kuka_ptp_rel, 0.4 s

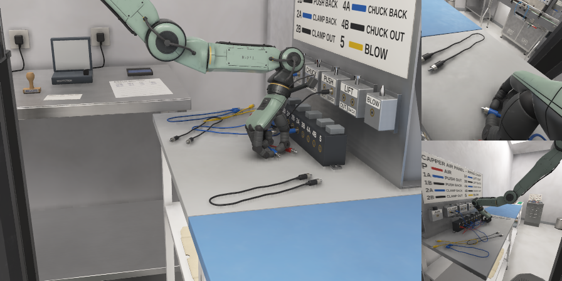R joints -1 34 50 -19 -108 163, 615 -85 -1, 21 -13 -97, -93 -34 -15, 0, tips 22 40 128, 25 68 130, 8 52 80, -14 49 72. Torso joints 764. Base. Camera 219 -1326 477, 17 93 -32, 98 -18 -1

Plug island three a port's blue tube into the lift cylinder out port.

PTP_REL {A1 0.00, A2 0.03, A3 -0.06, A4 0.00, A5 0.02, A6 0.01}
GRIP(0.0)
SET_middle({middle_x 0.0, middle_y 1.1, middle_z -2.2})
SET_ring({ring_x 0.0, ring_y 0.8, ring_z -1.9})
